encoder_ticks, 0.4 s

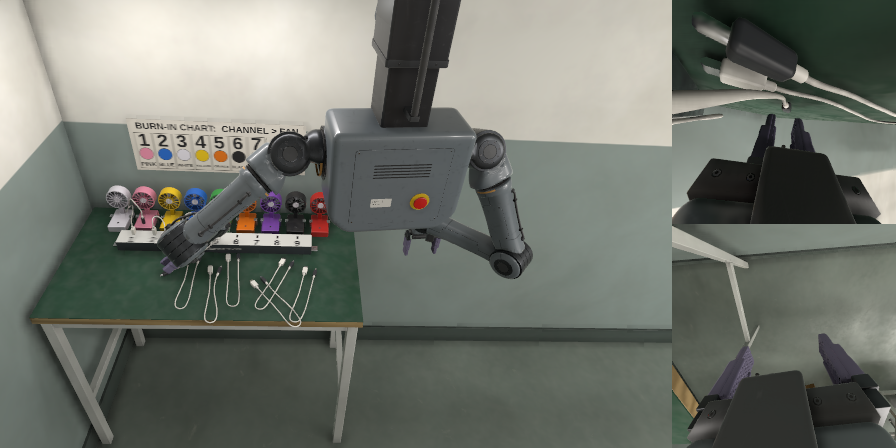R joints -25 26 -33 127 70 -97 -30, 219 -234 26, 0 0 -100, 0 -100 0, 94. L joints -31 52 -6 101 -4 -98 -45, 203 623 37, -28 79 -55, -94 -33 0, 25. Torso joints 498. Base. Camera -945 324 1133, 76 -16 -63, -15 -99 7
1767,2341,1677,3492,2845,950,1711,94,1698,2638,1985,3192,2003,928,1538,25,498,0,0,2048

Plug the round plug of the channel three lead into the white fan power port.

1766,2341,1677,3493,2845,950,1711,94,1733,2624,1954,3151,2002,936,1551,25,498,0,0,2048
